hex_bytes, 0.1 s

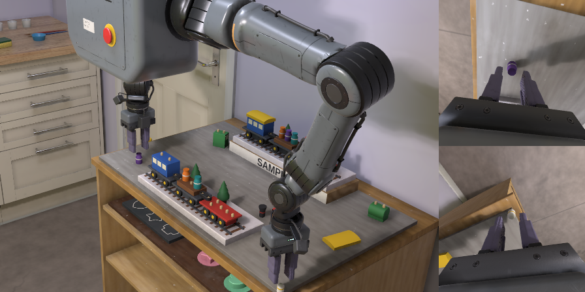R 166 811 1061, 0 100 0, -91 0 -40, 29. L -222 800 1666, 0 100 0, 78 0 63, 35. Base. Camera 871, 2 43 90, 100 -4 0

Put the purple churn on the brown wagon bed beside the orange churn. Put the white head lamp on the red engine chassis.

8038057FF800800800B03800800800800800800A19800800800
